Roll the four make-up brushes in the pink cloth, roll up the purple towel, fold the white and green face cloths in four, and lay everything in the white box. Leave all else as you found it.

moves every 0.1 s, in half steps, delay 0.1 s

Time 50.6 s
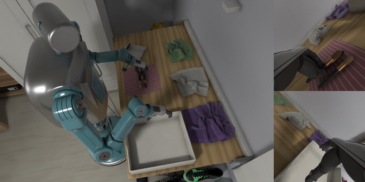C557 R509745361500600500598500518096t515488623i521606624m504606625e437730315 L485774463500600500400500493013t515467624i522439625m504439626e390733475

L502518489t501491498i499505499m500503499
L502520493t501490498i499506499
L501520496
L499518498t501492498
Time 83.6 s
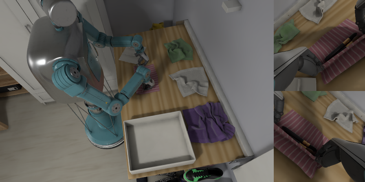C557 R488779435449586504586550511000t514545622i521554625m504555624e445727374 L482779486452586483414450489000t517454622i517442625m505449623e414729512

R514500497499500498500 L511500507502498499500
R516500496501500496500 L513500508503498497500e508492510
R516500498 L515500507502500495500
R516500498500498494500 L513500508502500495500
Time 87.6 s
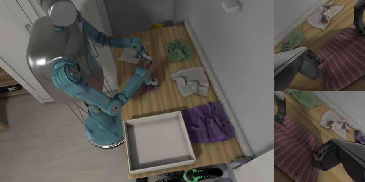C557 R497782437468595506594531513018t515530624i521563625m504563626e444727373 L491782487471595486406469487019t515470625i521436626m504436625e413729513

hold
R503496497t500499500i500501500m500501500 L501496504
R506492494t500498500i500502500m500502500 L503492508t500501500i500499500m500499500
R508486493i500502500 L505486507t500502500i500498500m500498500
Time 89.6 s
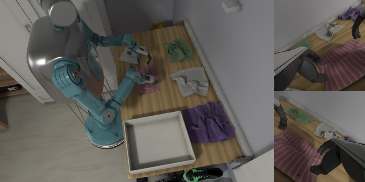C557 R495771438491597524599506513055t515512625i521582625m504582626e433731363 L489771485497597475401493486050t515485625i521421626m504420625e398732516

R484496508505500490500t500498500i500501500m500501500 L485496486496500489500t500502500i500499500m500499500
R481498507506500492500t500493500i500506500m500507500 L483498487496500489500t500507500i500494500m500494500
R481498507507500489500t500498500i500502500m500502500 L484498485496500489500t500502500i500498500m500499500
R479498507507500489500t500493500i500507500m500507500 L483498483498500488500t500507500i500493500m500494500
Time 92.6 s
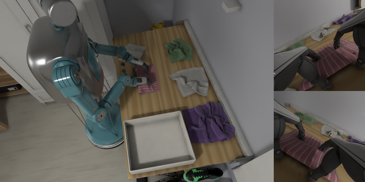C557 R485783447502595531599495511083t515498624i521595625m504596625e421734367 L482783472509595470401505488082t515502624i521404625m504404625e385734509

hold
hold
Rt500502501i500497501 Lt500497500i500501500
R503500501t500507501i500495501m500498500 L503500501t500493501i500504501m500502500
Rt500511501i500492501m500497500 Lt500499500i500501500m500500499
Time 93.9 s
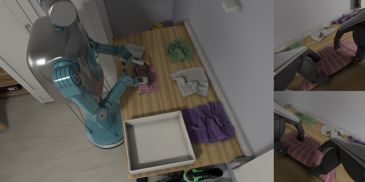C557 R487783447500595532599496512065t516509625i521587626m504591626e423734367 L484783473507595470401503489061t515489625i521414626m504412625e388734510

R504500501498498507500 L504500501500500506500t500492499
R504500501499498509500t500508499i500493500m500496499 L504500501499500509500t501491499m500504500
R504500501500500511500t500508499i500492499m500493499 L504498501499500509500t500492499i500506499m500506500
R504500501500500511500t500507499i500493499m500493499 L504498501500500511500t500496499i500504499
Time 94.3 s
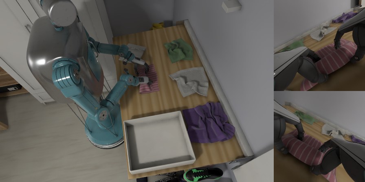C557 R487783447495595531599501512054t516515624i521581626m504588625e426733368 L484783473502595469401499489048t516482624i521420626m504416625e390734510

R505498502498500511500t500507499i500493499m500493500 L506498500500500511500t500498500m500505500
R507498502498500511500t500505500i500495500m500495500 L506500500498500511500t500501500i500501500m500502500
R507498502500500511500t500503500 L506500500498500511500t500503501i500499501
R506500500500500511500t500503500 L504500501498500511500t500504500
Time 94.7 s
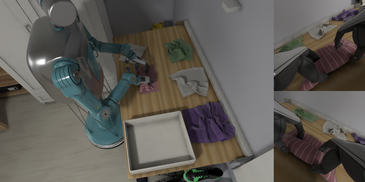C557 R488782448488595530599509512046t516518624i521577625m504581625e429733369 L485782473495595468401491489044t516481624i521423625m504421625e395734510

R506500500498500511500t500505500i500496500m500498501 L506498500498500511500t500502500i501500500m500502500
R506500500498500513500t500506499i500495499m500497500 L507498502498500513500i500501500
R507500502498500513500t500508499i500495499 L507498502498500513500t500499500i500502499m500502500
R507500502497500514500t500511498i500494499m500497499 L507500502499500515500t500497500i500503500m500501500
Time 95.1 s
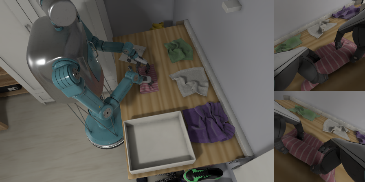C557 R489782448480593529598517512045t516517624i521575625m504579625e432732371 L486782473487593467402482489046t515484624i521422626m504423625e400733510

R507500502497500516500m500497500 L507500502499500515500t500493500i500505500m500501500
R509500501497500516500i500495500 L507500502499500515500t500489498i500507499m500503499e532492508
R508500499499500515500t500507499i500498500m500498500 L506498500499500515500t500489499i500507499m500503500
R504502501500500511500t500507499i500498500m500498500 L504500501500500511500m500504500
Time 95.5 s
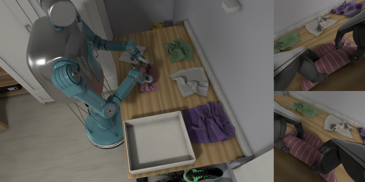C557 R490781448469591528595529512041t516518624i521572625m504577625e437730373 L487781473476591466405471489038t516479624i521428625m505424624e406732510

Lt500492499
Lt500494499
Lt500495499i500501500
Ri500498500 Lt500497499
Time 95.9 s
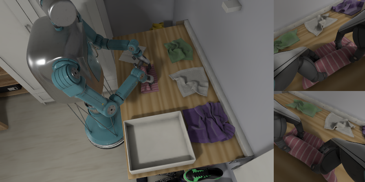C557 R490780448467590528594531512040t516519624i521571625m504577625e437730374 L488780473475591466405469489035t515478624i521430625m505426625e407732510

Rt500507500i500497500m500498500 Lt500498500i500499500
Rt500508500m500497500 Lt500498500
Rt500509499i500496500 Lt500499500m499501500
Rt500508499i500497500
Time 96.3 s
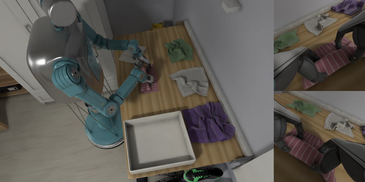C557 R490780448467590528594531512039t516520624i521570625m504576625e437730374 L487780473474590466405469489037t515479624i521429625m504426625e407732510

Rt500506499i500498500
R499506498i500499500 Lt500499500i500499500
Rt500504500
Ri500501500m500499500 L498504501
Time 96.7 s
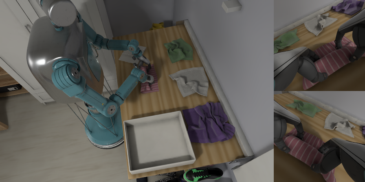C557 R490780448467590528594531512039t516519624i521570625m504576625e438730374 L487781473474590466406469489037t515480624i521428625m504426625e407732510

Rt500503500
hold
hold
hold
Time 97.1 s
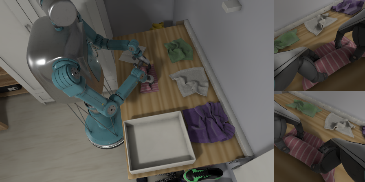C557 R490781448467590528594531512040t516518625i521571625m504576626e437730374 L487781473474590466406469489038t516480624i521428625m504426625e407732510

hold
R502504499498500505500t500505499i500499500 L503504501500500506500t500497499i500501500e514494510
R504504499496502512500t500509498i500496499m500497499 L505504502498500513500t500493499i500504500m500503500e526488514
R506502498495502515500t500512498i499494499m500496499 L505502502497500516500t500489498i500506499m500504499
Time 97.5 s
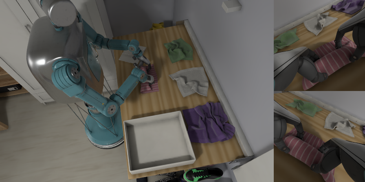C557 R491780448463589527593536511039t516520624i522571625m504576625e439730375 L488781473469589465407464490037t516479624i521429625m504426625e410730512

R504502499497500514500t500512498 L503502501497498516500t500488498
R501502497497500516500i499494499m500496499 L500504500499500515500
R501502497497500516500t500507499i500497500m500498500 L500504500499500515500e527488505
R502502499497500516500 L500504500499500515500t500493499
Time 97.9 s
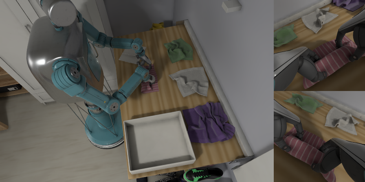C557 R491780448454585526589544510035t516522624i521570625m504575625e443728378 L488780473461585464411455490030t516475624i521432624m504427624e416728512

R502502499497500516500t500506499m500498500 L500504500499500515500t499496500i500501501m500502501e528486507
R499502498497502516500 L500502500497500516500t499496499i500502500
R502500499497502514500t499503500 L503498501497500516500t500496499i500503500m500503500
R503498501497500516500t499495501i500505500 L502496499499500515500t500498500i500502500
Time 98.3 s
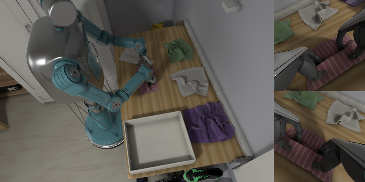C557 R491780448445580524584554509028t516527623i521567625m504573625e446726380 L488780474452580463417445491022t516470623i521434624m504430625e421726512

R503496501499500515500 L502496499499500515500t499507502i500495501m500499501
R502496499500500513500 L502498499498500513500
hold
Lt500503500
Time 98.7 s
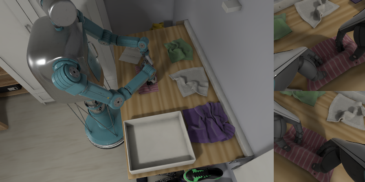C557 R491779448439575524579561509036t515522624i521572625m504573625e449724383 L488779473445575462422438491032t515477625i521430625m504429626e425724511

hold
Rt500498500i500501500m500501500 L500500500
hold
R497500499 L497498499499500498500t500501500i500499500
R496500499501500497500t500497500i500502500m500502500 L496498499501500496500t500503500i500497500m500497500
R493498498502500493500t500499500m500501500 L494498500501500496500t500501500i500499500m500499500
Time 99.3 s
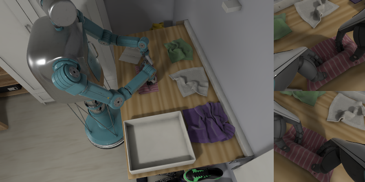C557 R490779448439576524579561509039t515520624i521574625m504574625e448725382 L488779473446576463421440491034t515478624i521429625m504429626e424724511

R493498498502500493500t500496500i500504500m500504500 L491498499500500494500t500505500i500495500m500495500
R491500499502500493500t500499500i500501500m500501500 L491496499501500491500t500501500i500499500m500499500
R492500501501500491500t501495500i500504500m500504500 L493496498501500491500t500506500i500494500m500494500
R492498501500500489500t501499500i500501500m500501500 L493498498501500491500t501501500i499500500m501500500
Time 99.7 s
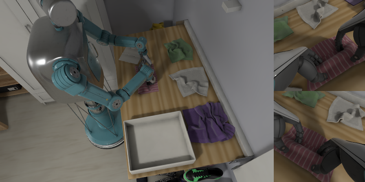C557 R489779448445579525583555510046t515516624i521577625m504578625e445726380 L486778473451579463417445491043t515482624i521424625m504424626e421726513

R493498498500500489500t500495500i500505500m500505500 L493500498500500489500t501506500i500495500m500495500
R493500498500500489500t500499500i500501500m500501500 L491500499500500489500t500501500i500499500m500500499
R493500498500500489500t500494500i500505500m500505500 L491500499502500489500t500506500i500494500m500494500
R491500499502500489500t500499500i500501500m500501500 L491500499502500487500t500501500i500499500m500499500
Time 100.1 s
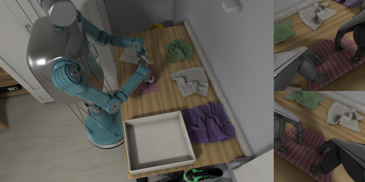C557 R488778447451584525587548510054t515513624i521581625m504581625e442728377 L485779473458583464413452490050t515486624i521420625m504420625e416728514

R491500499502500487500t500494500i500505500m500505500 L493500498502500487500t500506500i500495500m500494500
R491500499502500487500t500499500i500501500m500501500e490504478 L493500498502500487500t500501500i500499500m500499500
R491502499501500485500t500494500i500506500m500506500 L490500497501500485500t500506500i500494500m500494500
R490504497503500484500t500499500i500501500m500501500 L489502498502500482500t500501500i500499500m500499500
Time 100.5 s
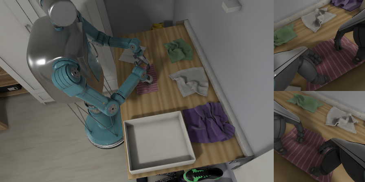C557 R486779447459587526591540510059t515510624i521584625m504584625e439729373 L483779473466587465409460490056t515489624i521418626m504417625e410729515

R489504500502500482500t500494500i500506500m500506500 L489504498502500482500t500506500i500494500m500494500
R489502500501500480500t500499500i500501500m500501500 L489504498501500480500t500501500i500499500m500499500
R489504500501500480500t500495500i500505500m500505500 L491506499501500480500t500506500i500494500m500494500
R491506499503500480500 L491506499501500480500t500505500i500495500m500495500
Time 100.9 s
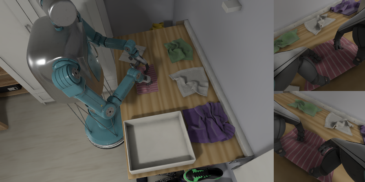C557 R484780447473592528596525511069t515505624i521589625m504589625e434731370 L482780472480592466404475489067t515494625i521412626m504412625e402731517

R493508498503500480500 L493506498501500480500
R493508498501500480500 L493508498501500480500
R495508498502500482500 L496508499502500482500
R497508499502500482500 L495508498502500482500
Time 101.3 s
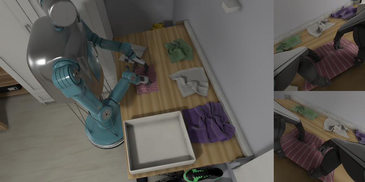C557 R484781447484594529599513511073t515503624i521591625m504591625e428733367 L481781472491594468402487489073t515497624i521409626m504409625e395732517

R497508497501500480500 L497508497501500480500
R495508498501500480500 L497508497501500480500
R495508498503500484500 L497508497503500484500
R497508499502500489500 L497506497502500489500
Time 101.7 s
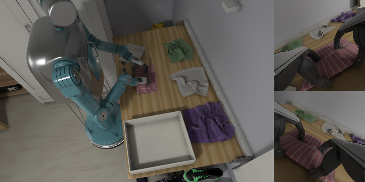C557 R483783446497595531599500511073t515503624i521591625m504591625e423734365 L481783472504595469401500489073t515497624i521409626m504409625e389733516

Rt500499500 L499504496502500493500
R500502500499500498500
hold
hold
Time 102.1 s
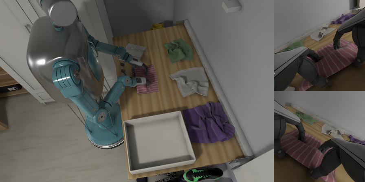C557 R484783446500595531599497512074t515502624i521591625m504591625e422734365 L481783471507595470401503489073t515497624i521409626m504408625e388733516

hold
Rt500501500i500498500 L501500502
R502502499t500505500i500496500m500498500 L503500501498500501500t500496500i500502500m500502500
R504502501t501509500i500493500m500497500 L503500503t501491500i500505500m500503500
R504500501t501512500i500492500m500495500 Lt500492500
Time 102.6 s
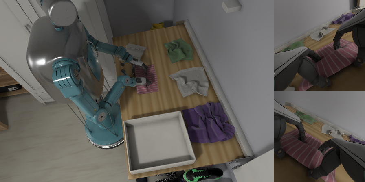C557 R484783446500595531599497512071t515504624i521589625m504590625e422734365 L481783471507595469401503489071t515495624i521410626m504409625e388733516

Rt500511500i500492500m500495500 L503500501t500490500i500506500m500504500
R503502501501500502500t500511500i499492500m500494500 L504500501t500491500i500507500m500506500
R504502501t500511500i499492500m500494500 L504500501499500503500t500491500i500507500m500506500
L504502501t501491499m500506499
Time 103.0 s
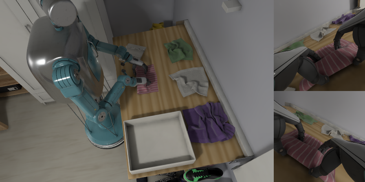C557 R485783446499595531599497511057t516512625i521582625m504586625e423734365 L482783472506595469401503489054t515485625i521417626m504415625e389733516

R504500501499500503500t500509499i500493500m500494500 L505500502499500504500t500492499i500507500m500506500
R503500501499500504500i500495500m500494500 L503500501i500505499m500505499
R504500501499500504500t500503500 L503500501499498504500t500499500i500503500m500503500
R504502501500500506500t500502500m500496500 L504500501499498504500t500503500i499500500
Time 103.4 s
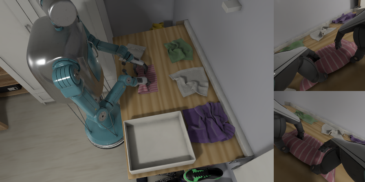C557 R485783447497595531599499511048t516517624i521578625m505581625e424734366 L482783472504595469401501488044t516480624i521422625m504420625e390733516

R505500502499500509500t500501500i500498500m500498500 L505500502501500508500t499505500i500498500
R507500502498500511500t499500500i501501500 L507498502500502511500t499504500i500500499m500502500
R507500502498500513500 L507498502498500513500i501500500m500502501
R507498502499500515500t499501500i501500500e529492503 L507498502497500516500t500499500i500502500
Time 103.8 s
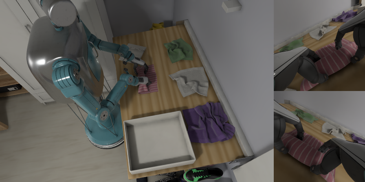C557 R486783447491595530599505511049t515514624i521577625m505579625e427733367 L483783472498595468401494488048t515485624i521422625m504421625e394732517

R506498500498500518500t500506499i500496500m500499500 L507498502498500518500t500496500
R509498501498498518500t501510499i499494500m500498500 L507500502498500518500t501492500i500504500m500501500
R509500501498500518500t501512499i499493500m500497500 L506500500499500515500t501488498i500507499m500502499
R507500502499500515500t501512499i500494499 L506500500499500515500t501489498i500507499m500503499
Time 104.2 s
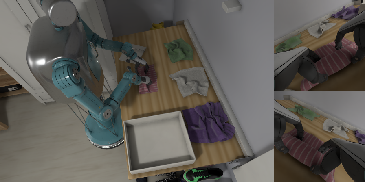C557 R487782447480594529598517512046t515516624i521575625m505578625e433731369 L484782472487593467402483488041t515480624i521424625m505423625e400731516

R506500500499500515500i500494499m500496500 L507500502497500516500i500506499m500504499
R507500502499500515500t500512499i500494499 L507500502497500516500t500493499m500504500
R509500501497500516500t500512498 L507500502499500515500t500496500
R509500501497500514500i500495499m500496499 L507500502499500515500t500495500i499503500m500503500
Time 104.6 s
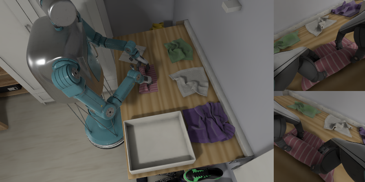C557 R488781447469591528595529511041t515518624i521571625m505576625e437730371 L485781473476591466405471489031t516474623i521430624m505426625e406730516

R509500501498500511500t501512498 L507500502498500513500
R511502500499500509500 L509498501499500509500t499499500m500503500
R513502500500500506500t500507499i500500501 L509498501500500506500t499501500
R513502502500500506500 L511498502500500506500t499502501i500500501
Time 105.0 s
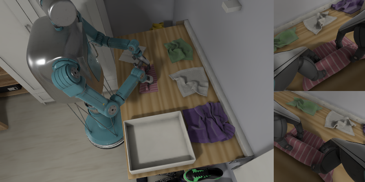C557 R489780448463589527593536511036t516520624i521567624m505574625e440729373 L486781473470589465407465489025t516471623i520432624m505429625e411729515

R513500502498500505500t500507499 L513498502500500506500t500502501i501499501
R515500501 L513498502499500504500t500502501
Ri500499499m500498500 L509498501
R504502501500500500500t499505500 Lt500505500i500497500m500499500
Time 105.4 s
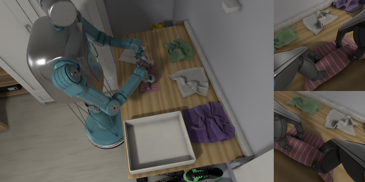C557 R492780448460588526592539511035t516521624i521569625m505574625e443728375 L489780473467587465409461489027t515473624i521431625m505430625e414728514

Rt499504500i500501500 Lt500506500i500496500m500497501
Rt499502500m499499500
Ri500502501 Li500498500
hold
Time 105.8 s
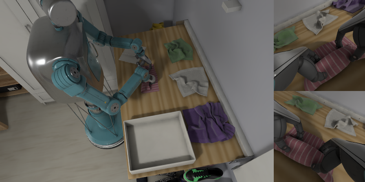C557 R492780448459588526591539511036t516521624i521569625m504573625e443728375 L489780473467588465409461489036t515478624i521428625m505427625e414728514

R500500500500500500500
hold
hold
hold
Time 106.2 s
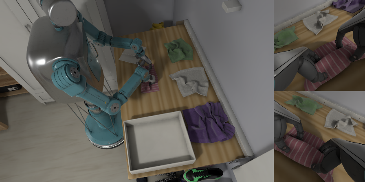C557 R492780448459587526591539511036t515521624i521570625m504573625e443728375 L489780473467588465408461489037t515479624i521427625m505427626e414728514

hold
hold
R500502500499500498500t500502500 L500502500501500496500
R502504499501500496500t500501500i500502500 L499504498501500491500
R503504501 L499504498500500489500
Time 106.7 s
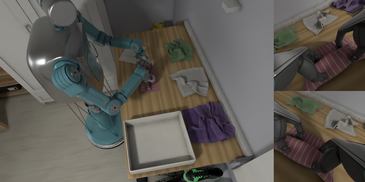C557 R492780448460588526592538511037t515520624i521571625m504573625e443728375 L489780473470589465407464489037t515479624i521427625m505427626e413729514

R503504501501502496500t500501500m500500501 L502502499501500491500
R503502501 L503500501502500493500
R502502499501500496500 L502500499502500493500
R504502501501500496500t499503500m501499500 L502502499m500501500
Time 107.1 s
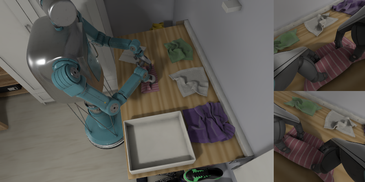C557 R492780448463589527593535511039t515519625i521572626m504573626e442728374 L489781473475591466405470489037t515479624i521427625m505427626e411729515

R504504501501500496500 L504502499501500496500
R504502501501500496500 L506502500
R504502501501500496500 L504502501499500498500
R504502501501500496500t500503500m500498500 L506500500501500497500
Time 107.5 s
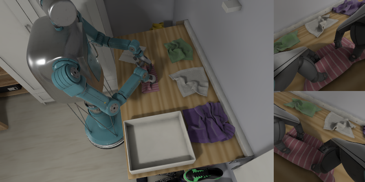C557 R493780448466590527594533511038t515520625i521573626m505573626e442728374 L490781473477591466405472489036t515479624i521427625m505428626e411729515

R505502502501500496500 L506500500501500496500
R505502502500500494500t500504499m499499499 L506500500
R507502502500500494500 L507502502499500498500
R507500502501500496500 L507502502501500497500t499499500
